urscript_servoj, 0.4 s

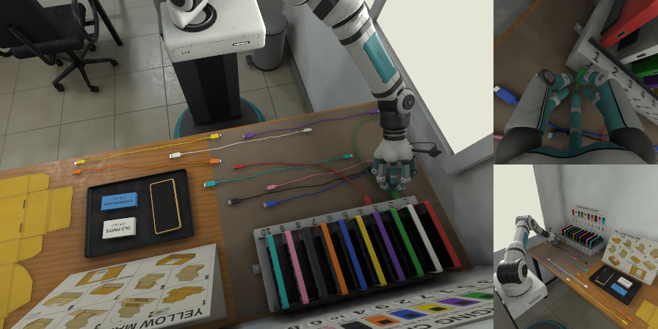R joints -48 64 66 -71 36 -148, 695 498 858, 74 0 -67, -21 -95 -23, 25, tips 0 -21 147, 20 -6 147, 12 18 146, -11 16 146, -20 -6 147. Torso joints 675. Base. Camera 843 25 1599, -38 6 -92, 20 98 -2
servoj([-0.8363, 1.1170, 1.1591, -1.2457, 0.6204, -2.5807])
rq_move(214)
set_thumb([0.000, -0.021, 0.147])
set_index([0.020, -0.006, 0.147])
set_middle([0.012, 0.018, 0.146])
set_ring([-0.011, 0.016, 0.146])
set_little([-0.020, -0.006, 0.147])
set_torso([0.675])
set_base([0.000, 0.000, 0.0000])

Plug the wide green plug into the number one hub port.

rq_move(231)
set_thumb([0.000, -0.014, 0.147])
set_index([0.014, -0.004, 0.147])
set_middle([0.009, 0.013, 0.147])
set_ring([-0.009, 0.011, 0.146])
set_little([-0.013, -0.005, 0.147])
set_base([0.000, 0.000, 0.0005])
